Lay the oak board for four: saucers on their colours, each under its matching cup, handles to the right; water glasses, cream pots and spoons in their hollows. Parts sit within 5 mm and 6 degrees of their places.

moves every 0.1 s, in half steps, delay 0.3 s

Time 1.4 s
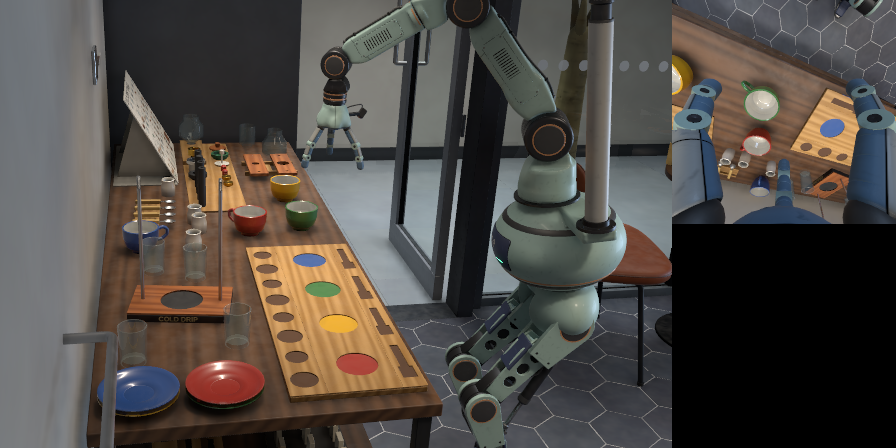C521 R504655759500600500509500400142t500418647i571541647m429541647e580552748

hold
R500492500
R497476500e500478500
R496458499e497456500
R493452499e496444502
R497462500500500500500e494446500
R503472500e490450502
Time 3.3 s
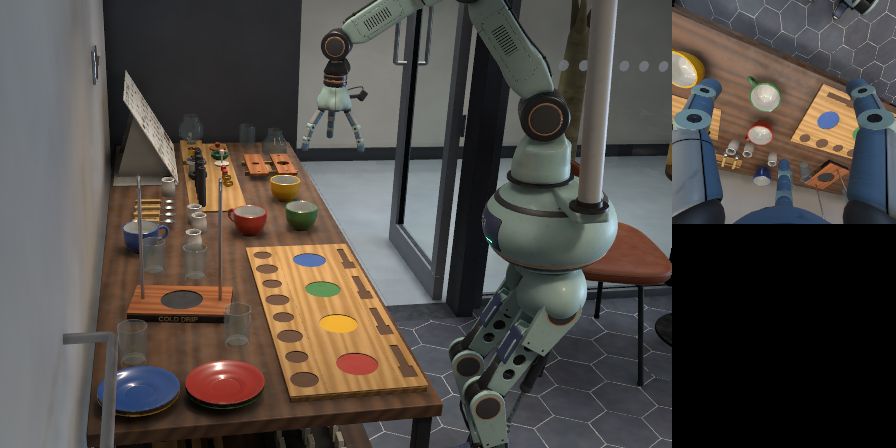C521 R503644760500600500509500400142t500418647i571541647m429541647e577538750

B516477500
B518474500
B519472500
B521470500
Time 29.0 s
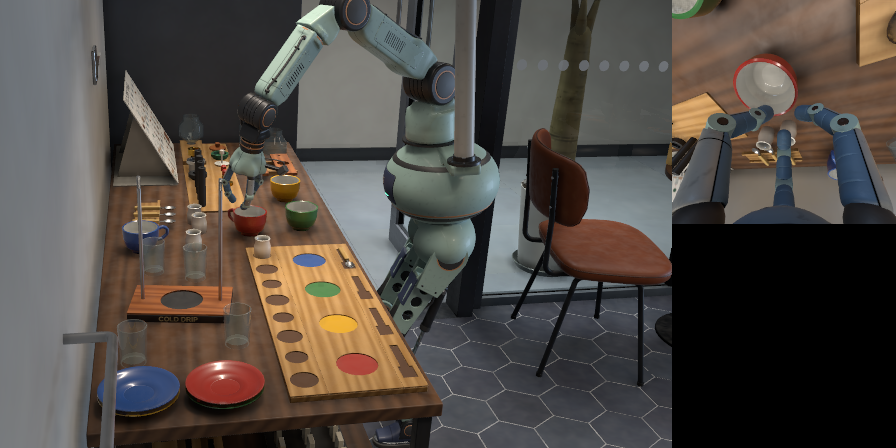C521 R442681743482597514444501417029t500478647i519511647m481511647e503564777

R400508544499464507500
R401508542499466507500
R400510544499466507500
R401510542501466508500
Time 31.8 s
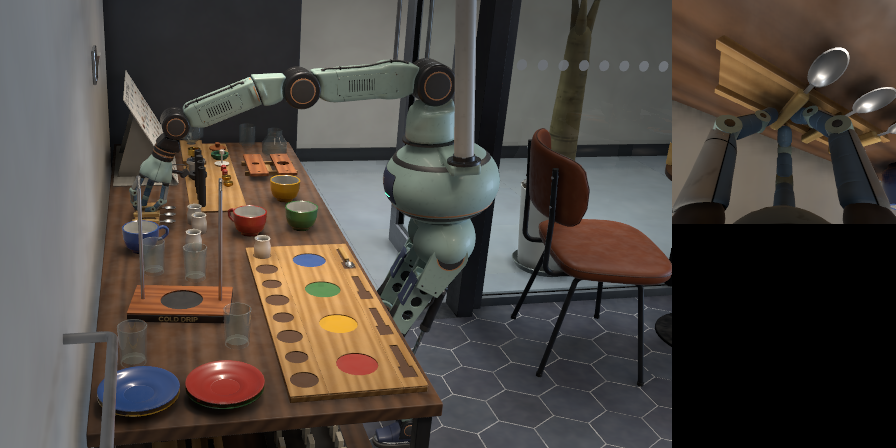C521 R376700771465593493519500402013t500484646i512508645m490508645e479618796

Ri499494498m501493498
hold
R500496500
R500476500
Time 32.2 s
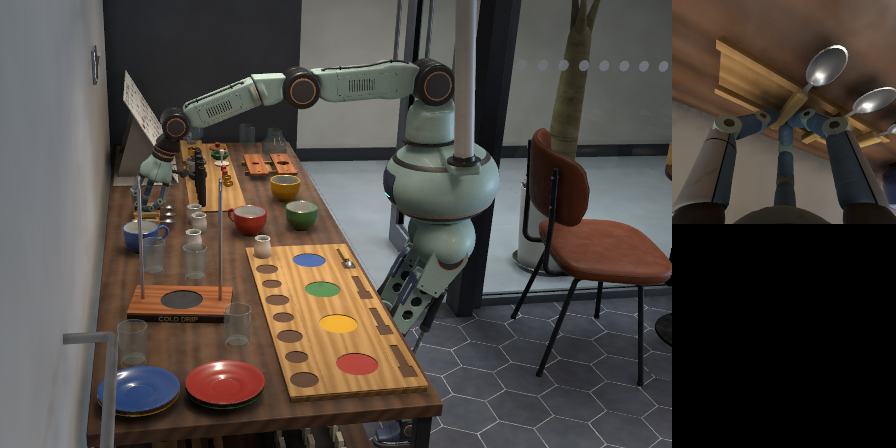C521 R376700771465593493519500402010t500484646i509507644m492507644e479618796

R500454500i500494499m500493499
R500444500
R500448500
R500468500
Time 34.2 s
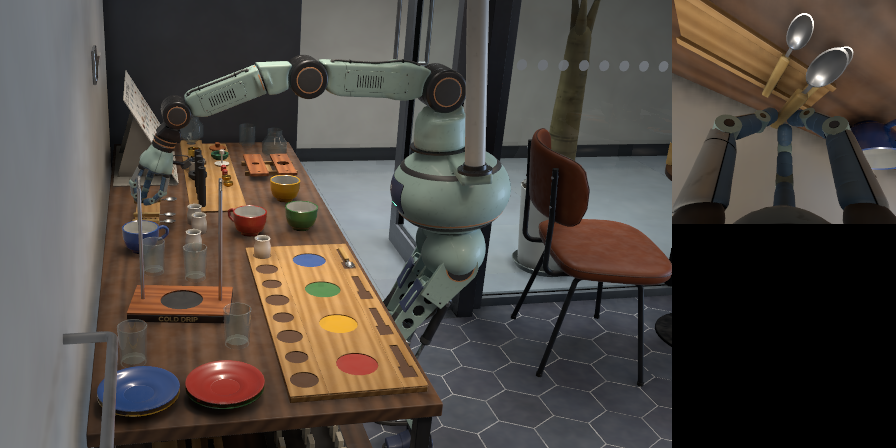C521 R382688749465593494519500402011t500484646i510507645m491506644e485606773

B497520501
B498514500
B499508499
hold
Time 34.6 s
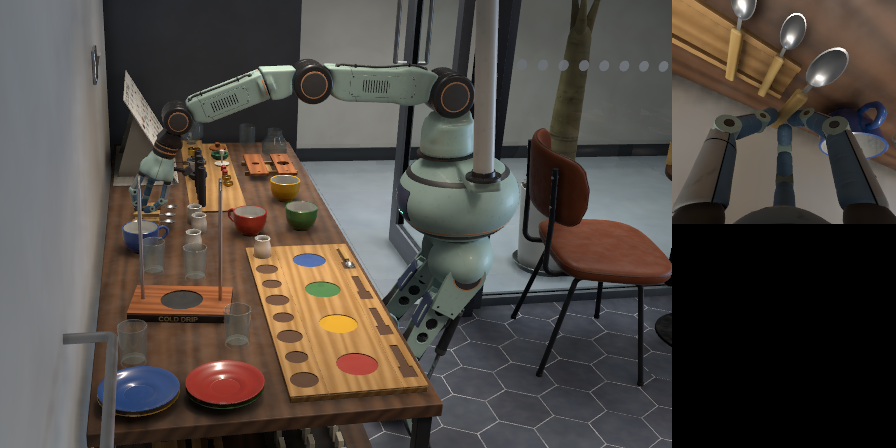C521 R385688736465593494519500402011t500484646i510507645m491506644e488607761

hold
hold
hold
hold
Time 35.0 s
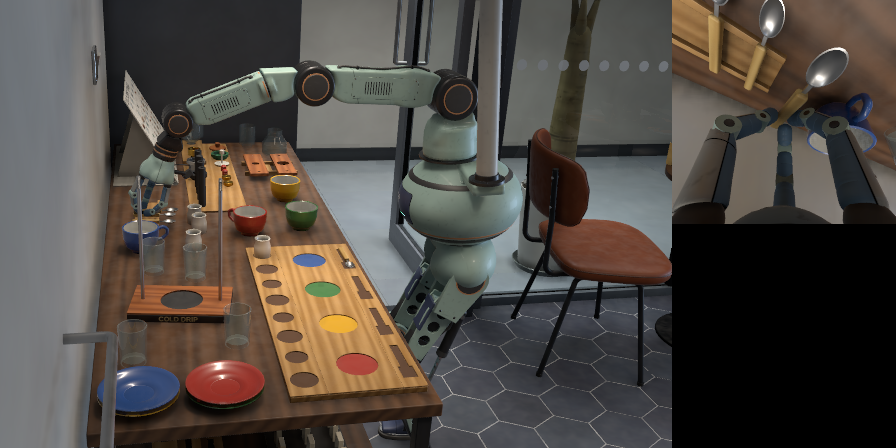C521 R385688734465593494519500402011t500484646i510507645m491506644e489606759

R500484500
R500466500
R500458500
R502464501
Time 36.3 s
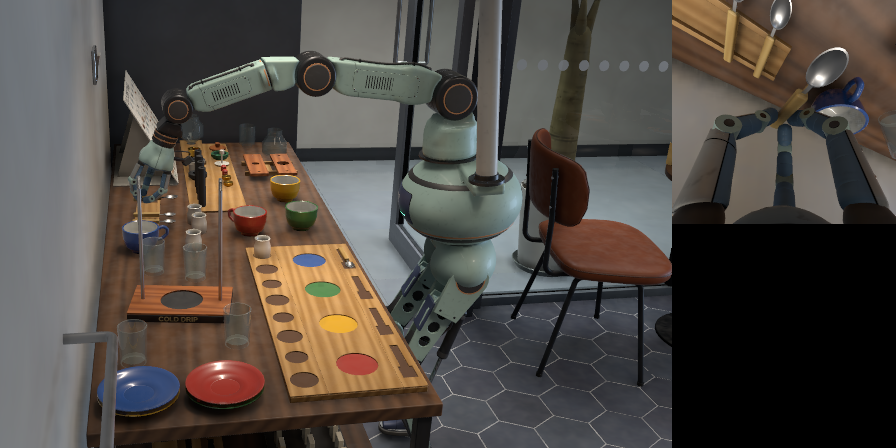C521 R385679734465593493519500402011t500484646i510507645m491506644e489600759

B498520500
B499511500
hold
hold
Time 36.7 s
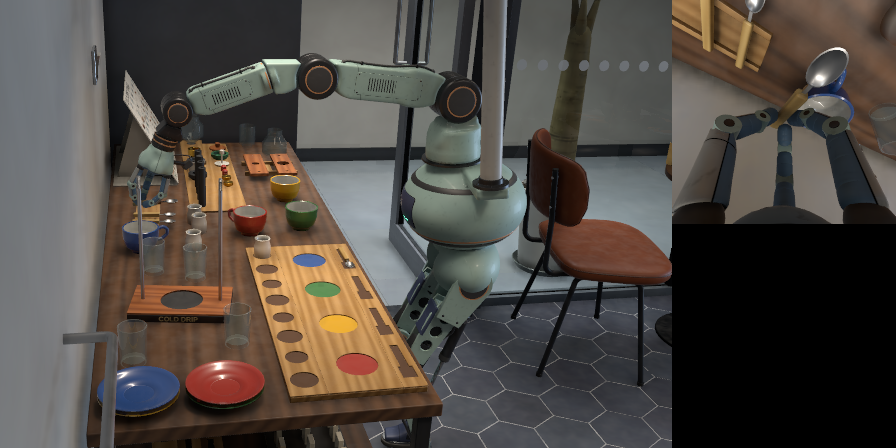C521 R387679724465593494519500402011t500484646i510507645m491506644e491600750

hold
hold
hold
hold
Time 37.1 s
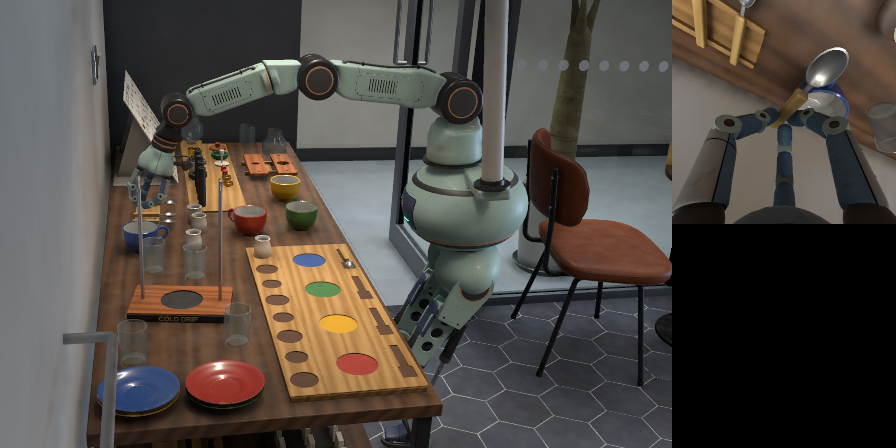C521 R387679724465593493519500402011t500484646i510507645m491506644e491600750

hold
R517482489500504500500
R539468475500510500500
R565470460501516498500
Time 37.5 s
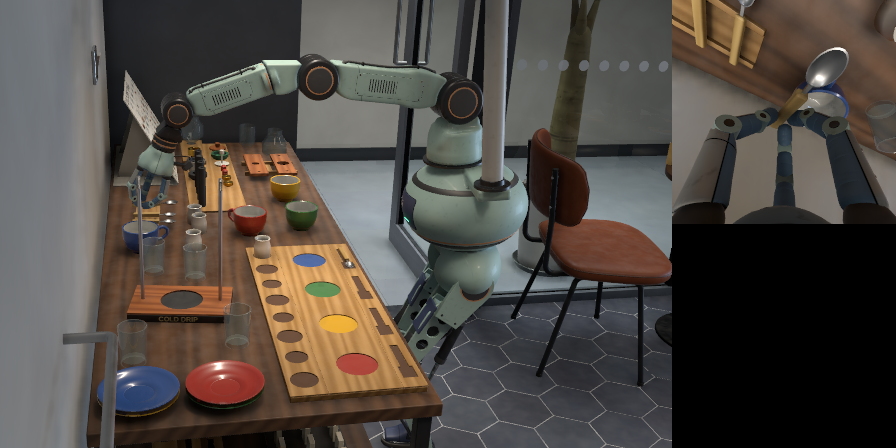C521 R387679724465593493519500402011t500484646i510507645m491506644e491600750

R585488449501520498500
R593500442501522498500
R596506442503522497500
R596510442503524497500
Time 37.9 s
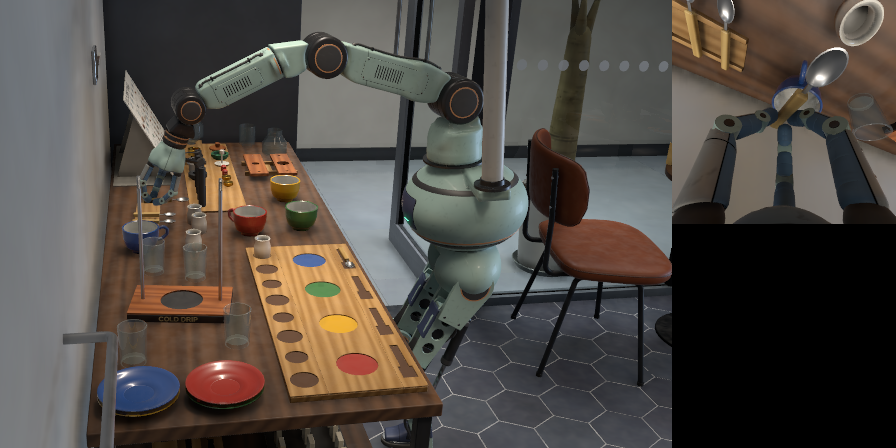C521 R400674716464593498508500400011t500484646i510507645m491506644e498581744

R595512444501524498500
R592512444501524498500
R592512444501524498500
R593512442501524498500
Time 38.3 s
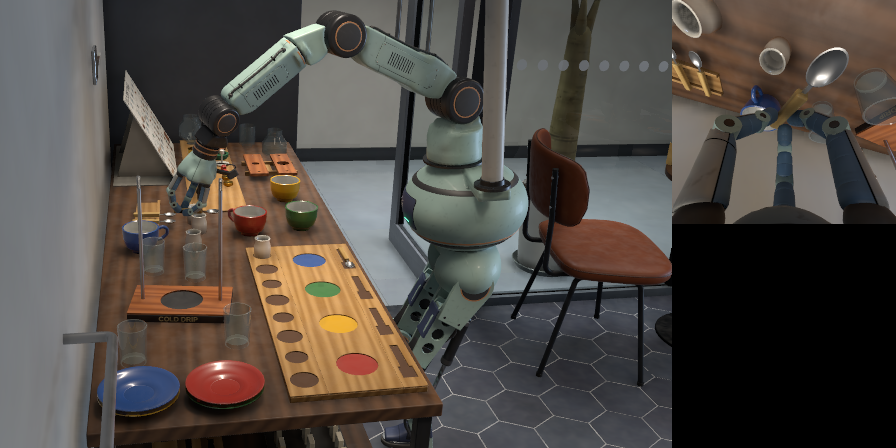C521 R421676703465594505490502400011t500484646i510507645m491506644e507570736

R592512444501522498500
R595512444501524498500
R595512444501524498500
R593512442503526497500
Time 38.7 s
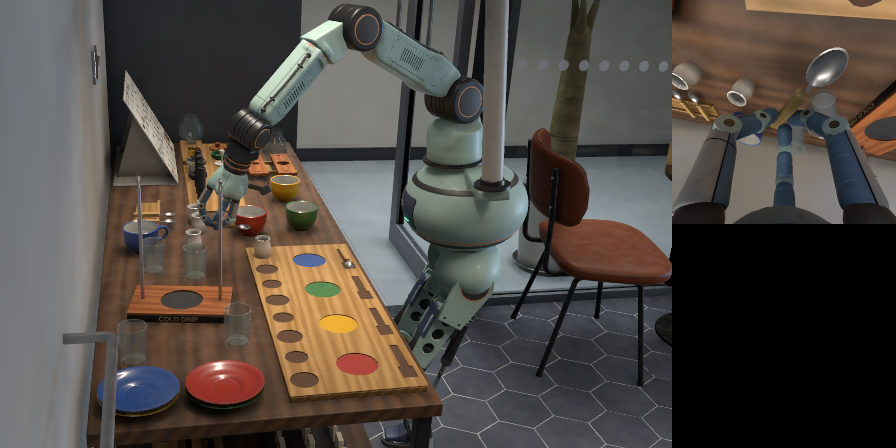C521 R442678691467594512473503404011t500484646i510507645m491506644e515565726

R593512442504530498500
R593514442503532500500
R593514442503534500500
R592512444501534498500
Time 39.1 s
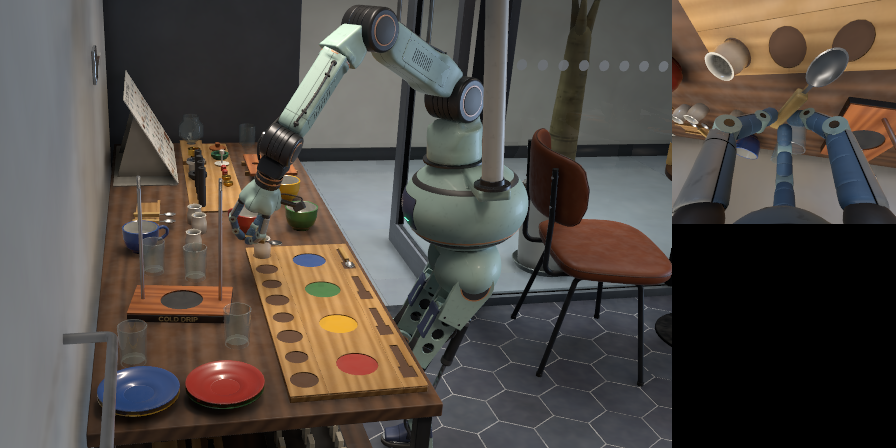C521 R463681678471593520454505411011t500484646i510507645m491506644e523566716

R592512444501534498500
R592512444503534500500
R592512441503534500500
R590512443503536500500
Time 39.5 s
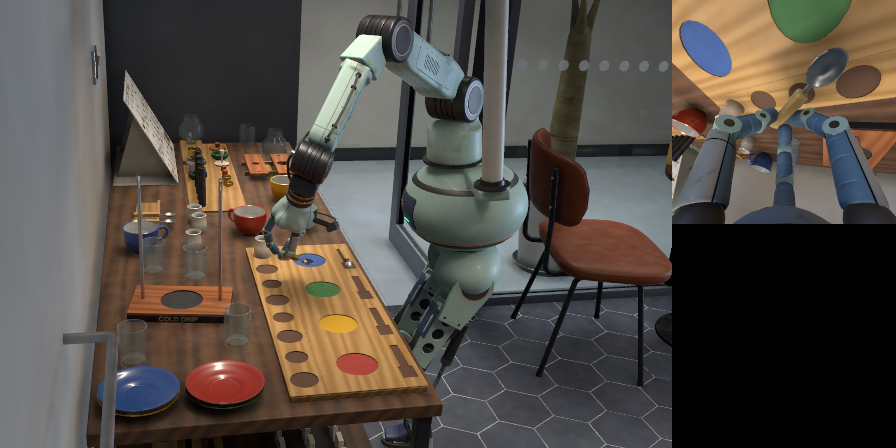C521 R484684666477593529433506426011t500484646i510507645m491506644e532570706

R592514444503536500500
R590514446503534500500
R589516444503534500500
R589520444504534501500
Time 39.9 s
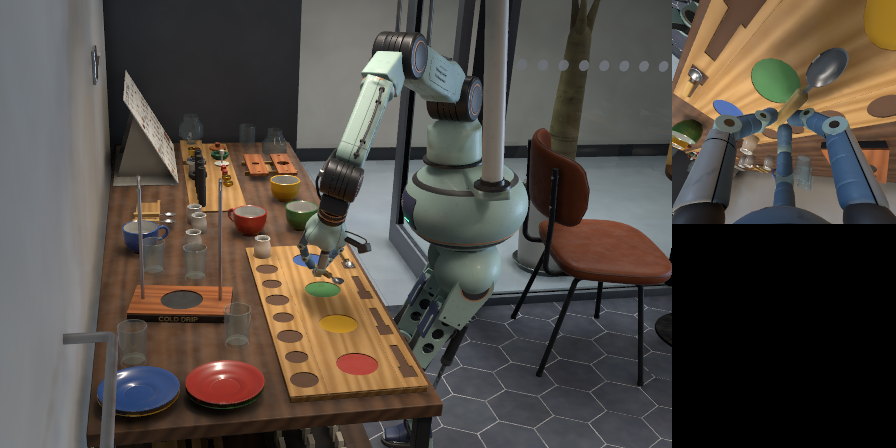C521 R504686653485592536415507447011t500484646i510507645m491506644e540578696

R586526447504532501500
R569536459503526500500
R543538474501518498500
R522524487500510500500
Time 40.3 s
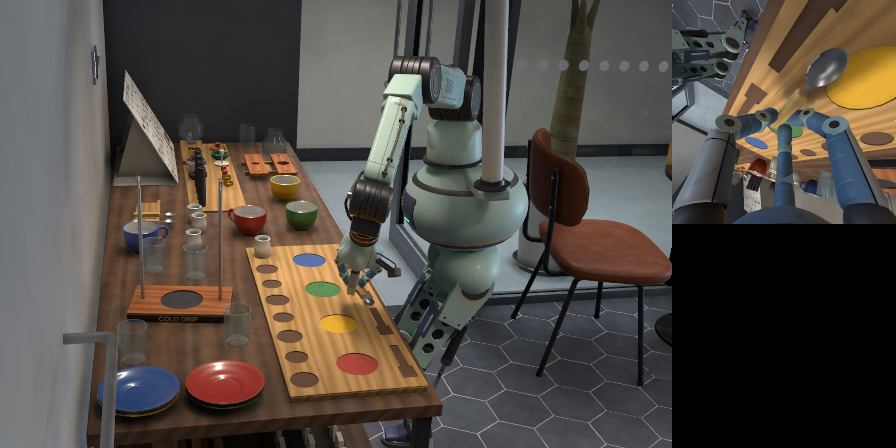C521 R525691641494591542405508471011t500484646i510507645m491506644e549591687

hold
R500502500498500499500
hold
hold
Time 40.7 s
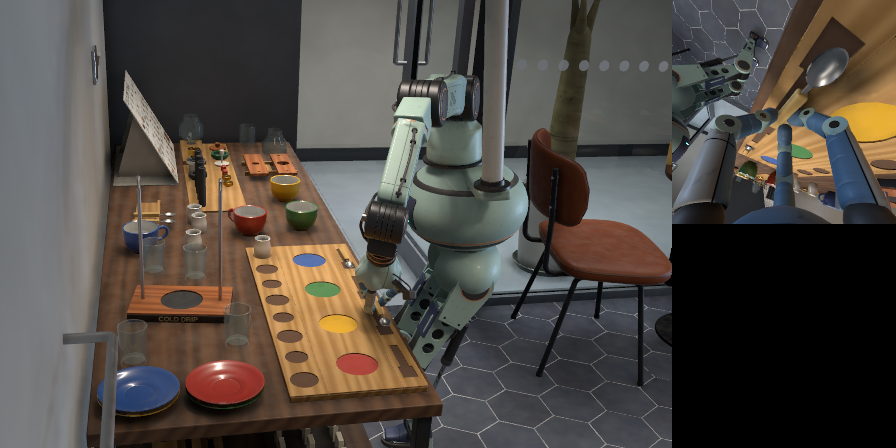C521 R531696638498590543402508479011t500484646i510507645m491506644e552598685

R498504499
R498508496498498499500
R498510496
R498508499
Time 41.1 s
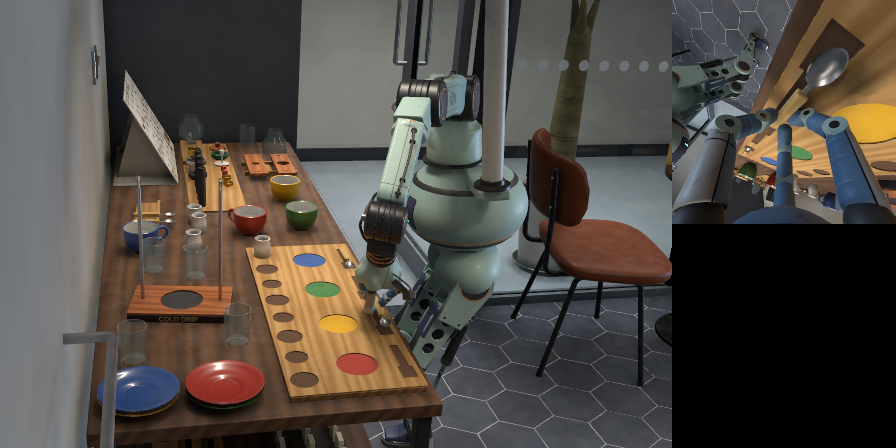C521 R531696638499591543403508479011t500484646i510507645m491506644e551599685

R500506500
hold
hold
R500500500
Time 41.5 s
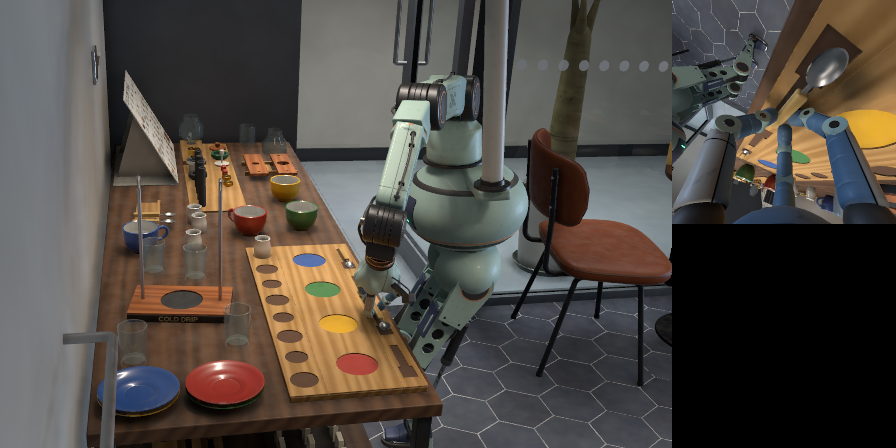C521 R531698637499591542403509478011t500484646i510507645m491506644e551600685

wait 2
Rt500506498i500496500m500497500
Rt500501500i499500500m501500500
Rt500498500i502501500m498501500
Rt500496500i504502500m496502500
Rt500496500i505502500m495502500
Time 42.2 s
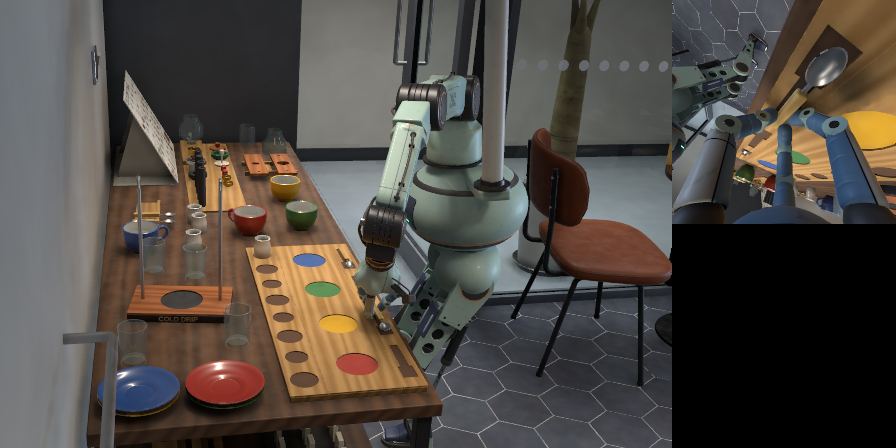C521 R531698637499591542403509478011t500483647i510507645m491507645e551600685

Rm496502500
Rt500499499
Ri503501500
hold
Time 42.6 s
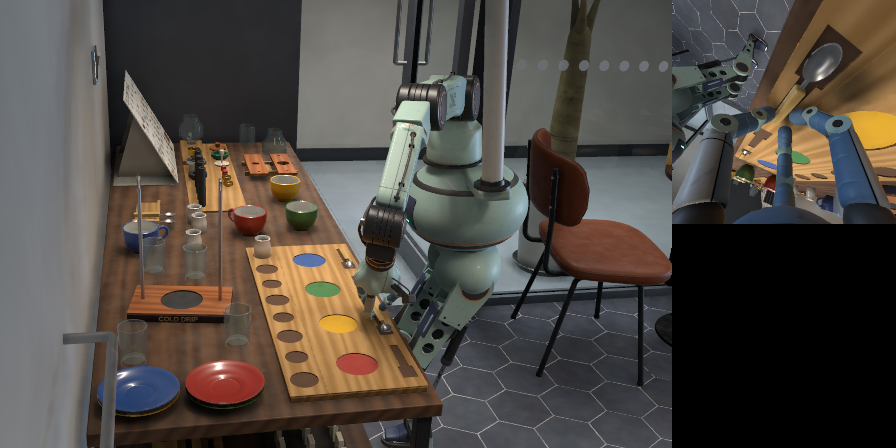C521 R531698637499591542403509478020t500479647i514509645m486509644e551600685

hold
Ri503501501
hold
Ri503502501
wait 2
R503502500t500504501i501500503m500499503
R504502501m500499502
Rt500504500i500499502m501498501
Rt500504500i499498502m502498500
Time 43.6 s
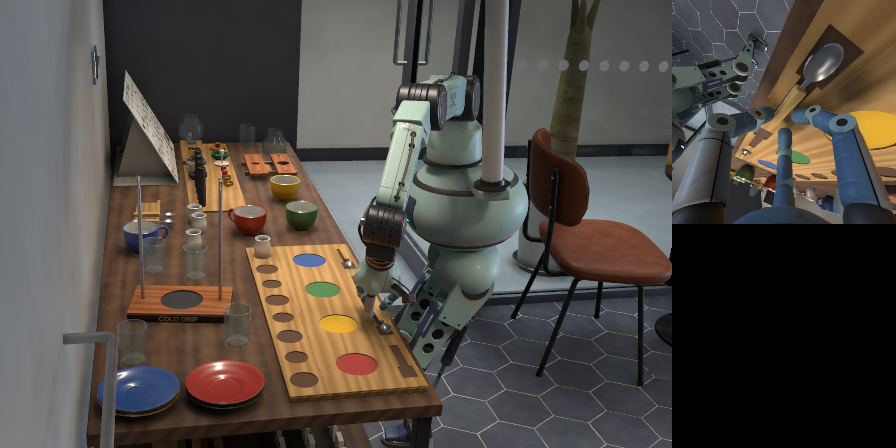C521 R531698637499591542403509478021t500479646i515510644m485510645e551600685

R502502501t500503499i500498500m503498499
Rt500506498i496496498m507496497
Rt500506497i496496497
Rm506497498
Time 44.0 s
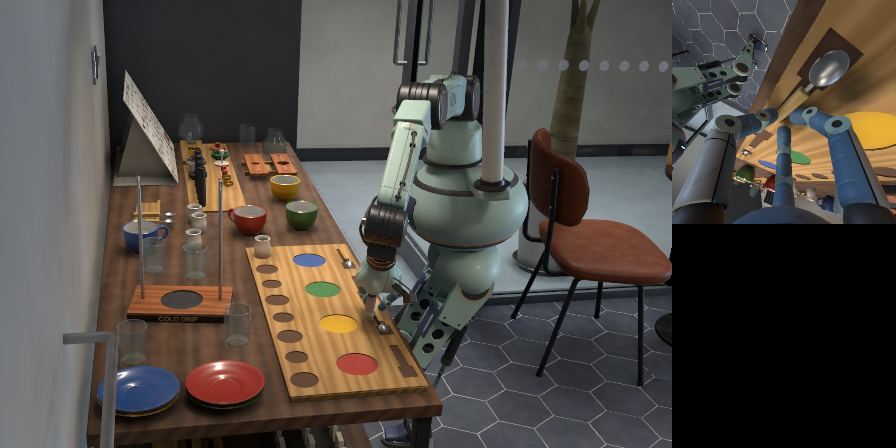C521 R531698637499591542403509478014t500485647i512508646m487508646e551600685

Rt500501500i500499500m501500500
hold
Rm498501501
Rt500497501i502500501m496502501
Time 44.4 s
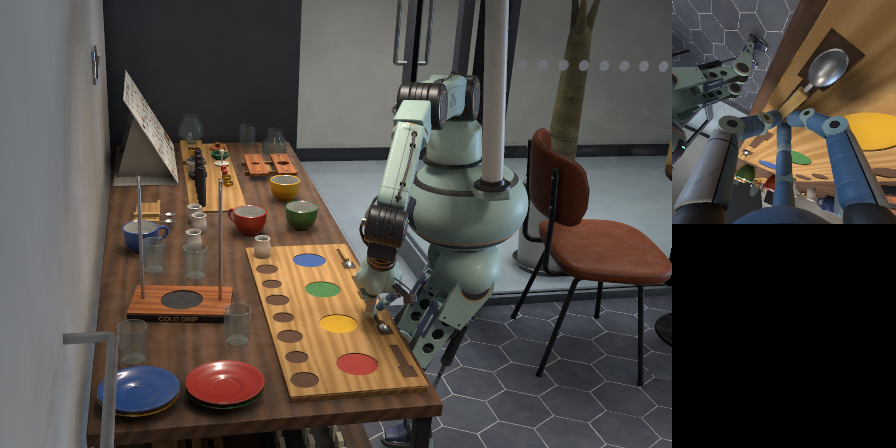C521 R531698637499591542403509478005t500489645i510507644m493504644e552600685

Rt500493501i506502501m492504502
Rt500490501i509504502m490506502
Rt500491501
Ri507504502m495503501
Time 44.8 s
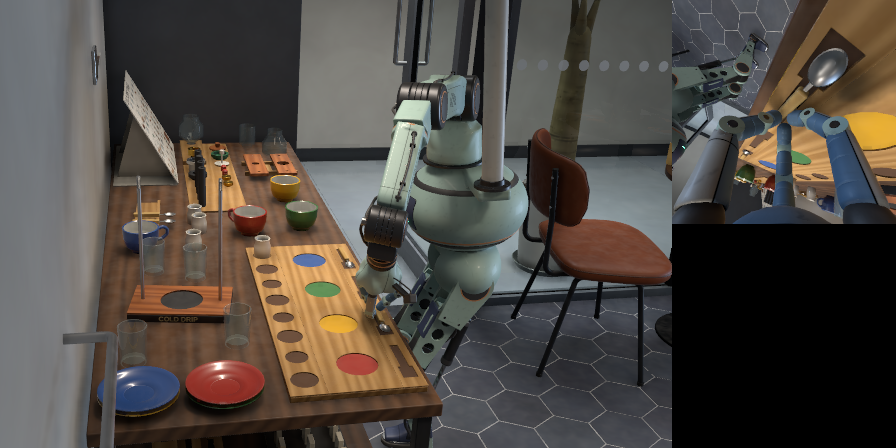C521 R531698637499591542403509478011t500486645i512507645m489506645e551600685

Ri507504502
Ri507504502
Ri508504503
Ri508504503
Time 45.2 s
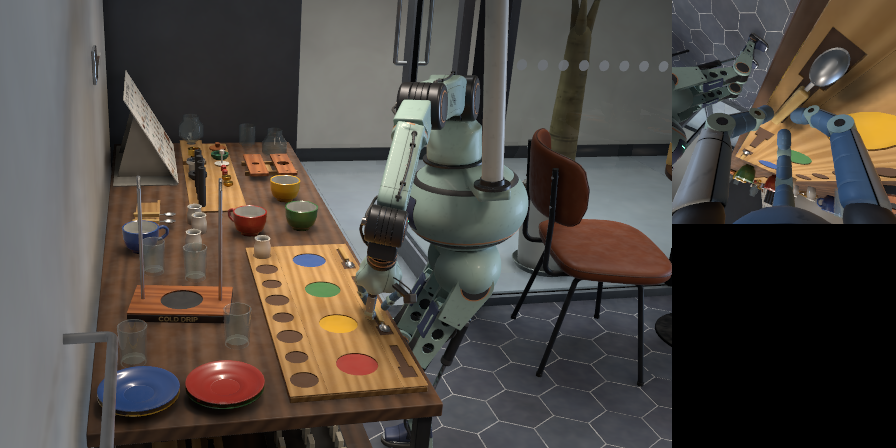C521 R531698637499591542403509478025t500478646i515509645m482511647e552600685

Ri509504503
hold
Ri510504504
Ri510504504
Ri511505504
hold
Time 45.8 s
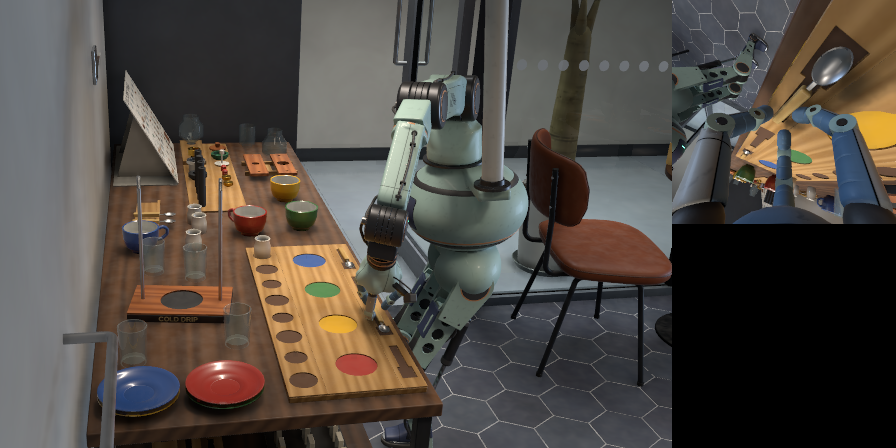C521 R531698637499591542403509478027t500477646i517510645m481511647e552599685

Ri511505504
hold
Ri512505504
hold
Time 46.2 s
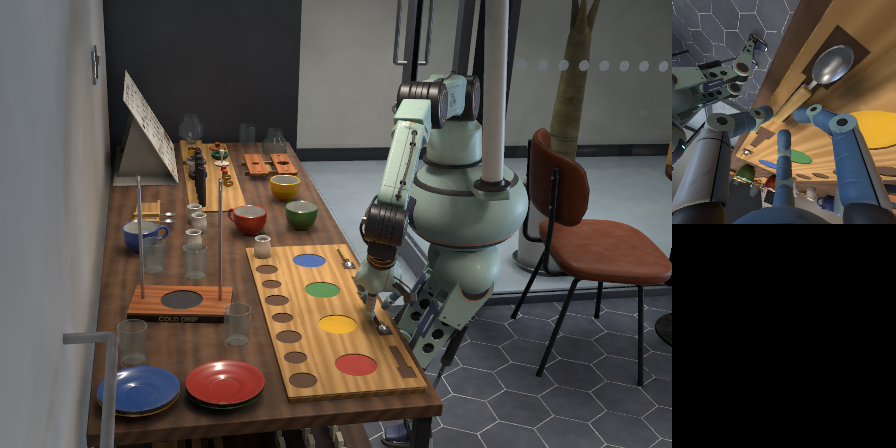C521 R531698637499591542403509478027t500477646i517511646m481511647e552599685

hold
R500494500i512505504
R500478500
R500466500i510504503
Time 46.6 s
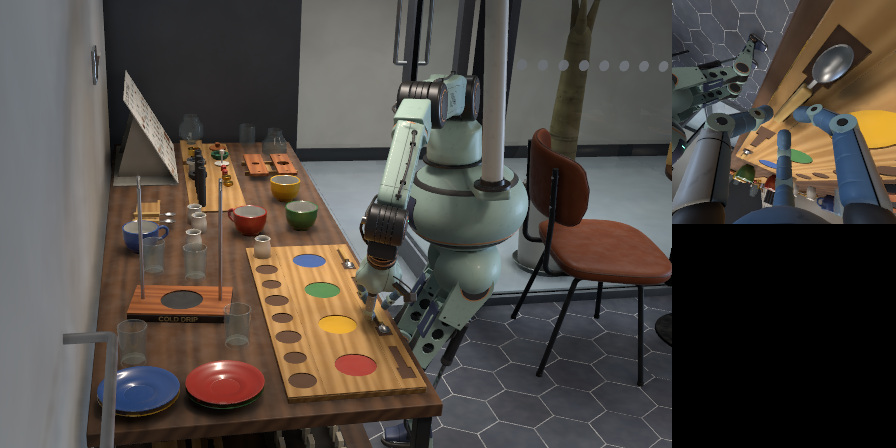C521 R531698637499591542403509478028t500477646i518511646m481511647e552599685

R500462500i499499500
R500472500i492497497
Ri491496497
hold
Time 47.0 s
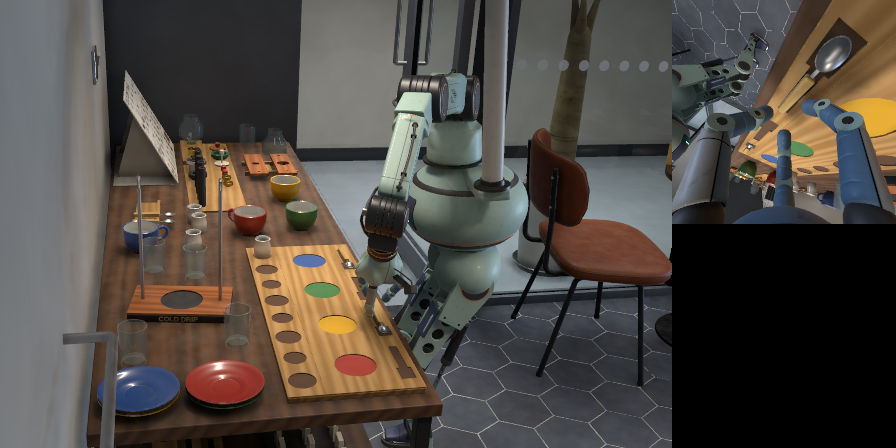C521 R531691637499591542403509478035t500477646i529515650m481511647e552594685

hold
hold
Ri499500500 B500497500
B501492500
R500498503 B502485500
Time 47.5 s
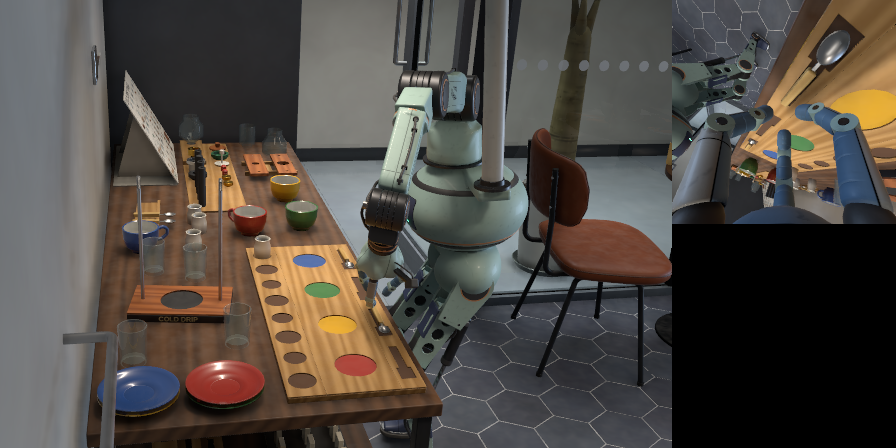C521 R531690637499591542403509478029t500477646i520511647m481511647e552594686

B504477500
B504472499
B504469499
B505468500
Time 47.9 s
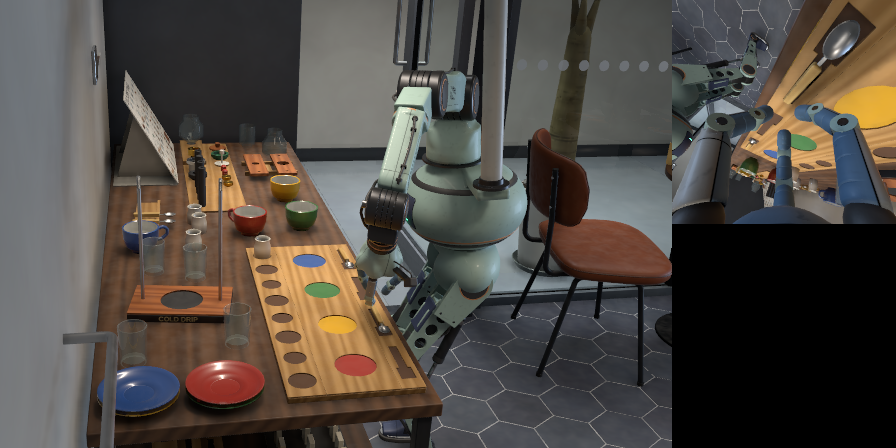C521 R531690641499591542403509478029t500477646i520511647m481511647e550593692

B505469500
B504471500
B503475499
B503480499
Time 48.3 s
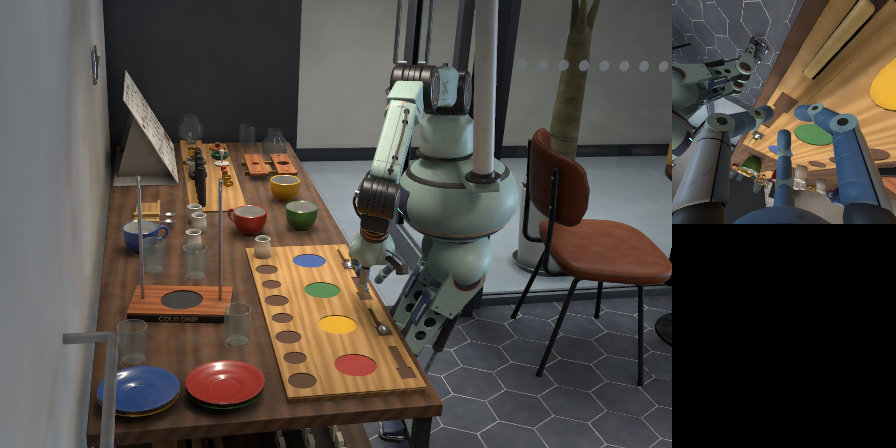C521 R527690655499591542403509479029t500477646i520511647m481511647e547593705

B502487500
B501494500
hold
hold
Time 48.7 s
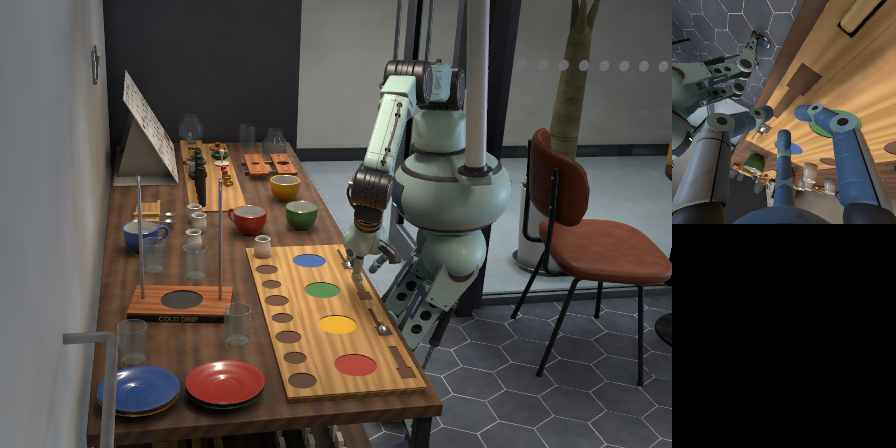C521 R524689666499591542403509479029t500477646i520511647m481511647e545593715

hold
hold
R491474508498496499500
R477452515497490497500
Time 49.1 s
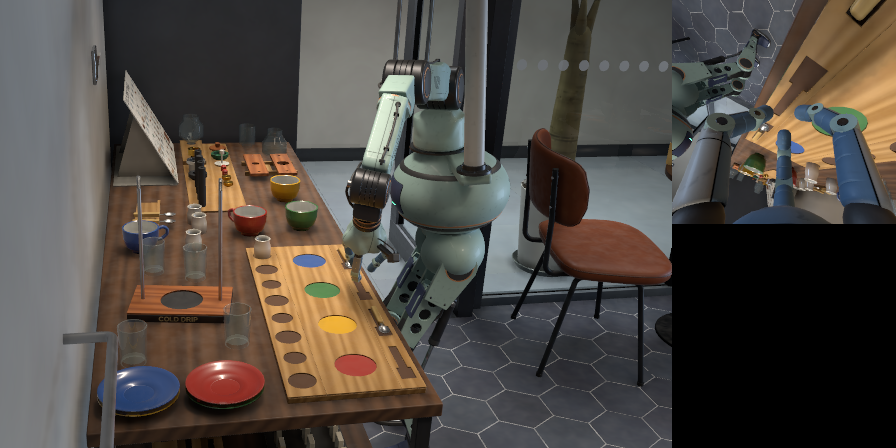C521 R524690666499591542403509479029t500477646i520511647m481511647e545593715

R453448531494484498500
R429458547493480496500
R415476554494476495500
R411490556494474498500
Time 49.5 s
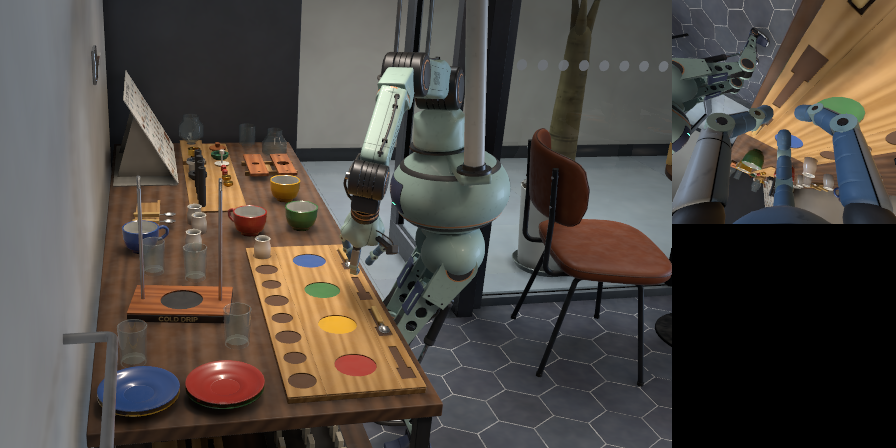C521 R521683669498592540404509473029t500477646i520511647m481511647e542583719

R413500557494474498500
R411502559494474498500
R411504559494474498500
R410504557494472498500
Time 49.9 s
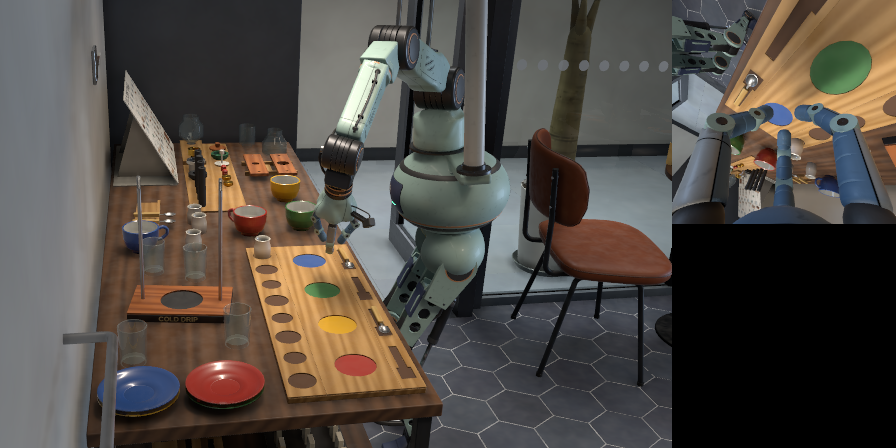C521 R502679681493594534411510456029t500477646i520511647m481511647e533573728

R410506557494472498500
R411506559494474500500
R413506557494474500500
R413504557494474500500
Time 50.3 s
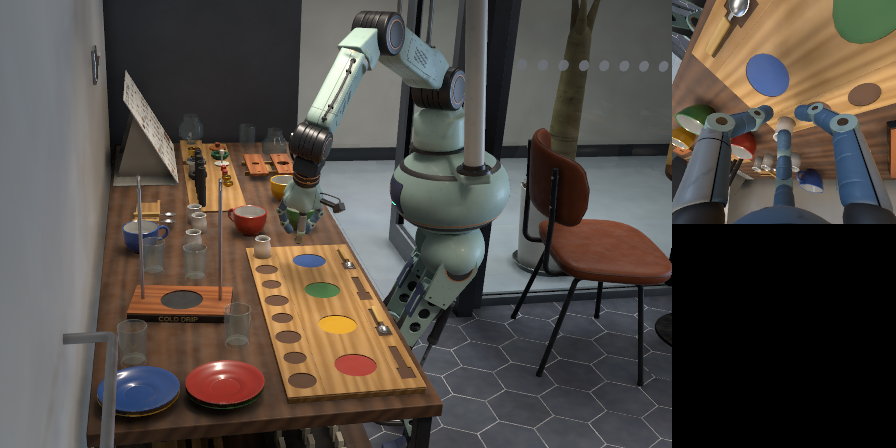C521 R482680693489595528422510438029t500477646i520511647m481511647e523568737

R411504559496474502500
R411504559496472502500
R413506557496472502500
R410506557497472503500
